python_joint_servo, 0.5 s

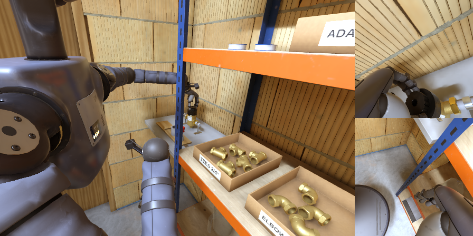R joints 37 23 -72 131 -138 97 -141, 258 1 902, -32 -21 -92, 55 75 -36, 96, tips 15 -12 123, 21 106 124, 4 106 125, -13 107 122, -28 104 102. L joints 51 81 -53 88 57 -62 50, 529 593 1006, -1 0 -100, -80 -60 1, 36, tips 17 -20 125, 24 -71 126, 6 -71 125, -10 -43 56, -22 -42 51. Torso joints 750. Base. Camera 271 -409 1374, 14 91 -40, 99 -14 3
right.servo_j([0.648, 0.397, -1.253, 2.285, -2.400, 1.697, -2.460])
right.gripper.move(0.096)
right.move_thumb(0.015, -0.012, 0.123)
right.move_index(0.021, 0.106, 0.124)
right.move_middle(0.004, 0.106, 0.125)
right.move_ring(-0.013, 0.107, 0.122)
right.move_little(-0.028, 0.104, 0.102)
left.servo_j([0.884, 1.420, -0.932, 1.539, 1.001, -1.076, 0.864])
left.gripper.move(0.036)
left.move_thumb(0.017, -0.020, 0.125)
left.move_index(0.024, -0.071, 0.126)
left.move_middle(0.006, -0.071, 0.125)
left.move_ring(-0.010, -0.043, 0.056)
left.move_little(-0.022, -0.042, 0.051)
torso.move(0.750)
base.move(0.000, 0.000, 0.000)

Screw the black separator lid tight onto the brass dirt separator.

right.servo_j([0.649, 0.396, -1.253, 2.286, -2.399, 1.699, -2.459])
left.servo_j([0.883, 1.423, -0.911, 1.279, 1.729, -0.918, -0.405])
left.gripper.move(0.021)
left.move_thumb(0.016, -0.036, 0.122)
left.move_index(0.023, -0.060, 0.124)
left.move_middle(0.006, -0.063, 0.123)
left.move_ring(-0.010, -0.043, 0.055)
left.move_little(-0.021, -0.041, 0.051)
